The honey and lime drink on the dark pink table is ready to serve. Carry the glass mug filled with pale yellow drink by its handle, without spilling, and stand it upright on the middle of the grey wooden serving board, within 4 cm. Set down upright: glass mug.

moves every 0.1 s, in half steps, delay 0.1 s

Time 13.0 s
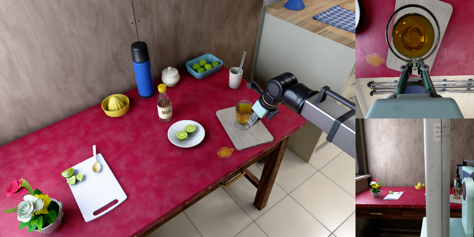C544 R561688434481594528583501555010e585634396

hold
hold
R500500500500500500523
hold
hold
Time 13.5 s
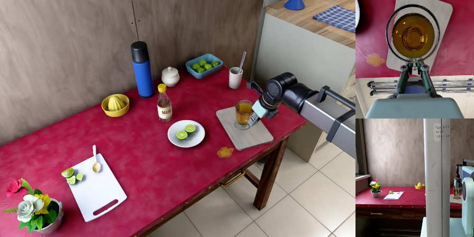C544 R561688434481594528583501555013e585634396

hold
R502500499
R504494495
R508484490501502497516
R516464476
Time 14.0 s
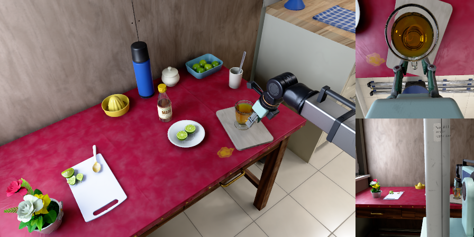C544 R561687433481594528583501555037e585634396

R524444464499502498515
R533424451499500498500
R539414442
R538412441
R538418443
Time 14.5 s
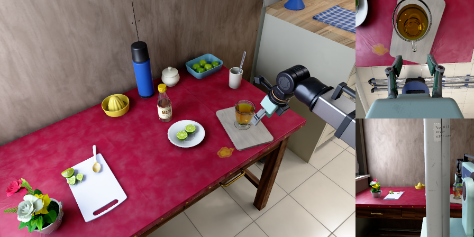C544 R567675426482594528584500555060e589625390

R529436456
R520454468
R512474481
hold
R502494496
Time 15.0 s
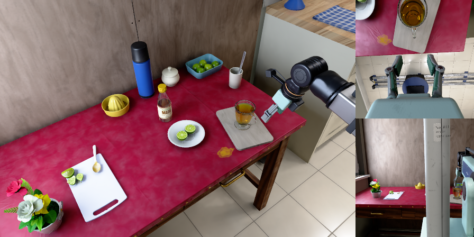C544 R571665418482594528584500555060e594616382

hold
hold
hold
hold
hold
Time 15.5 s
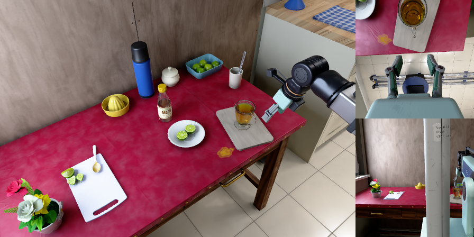C544 R572664418482594528584500555060e594615381

hold
hold
hold
hold
hold
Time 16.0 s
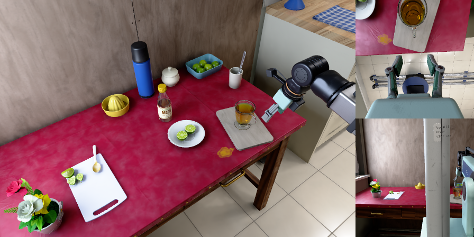C544 R572664418482594528584500555060e594615381

hold
hold
hold
hold
hold
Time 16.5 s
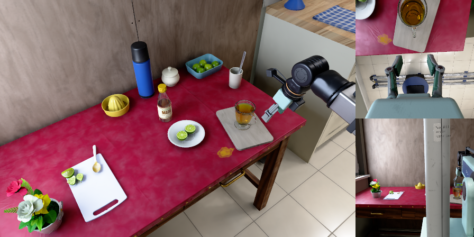C544 R572664418482594528584500555060e594615381

done
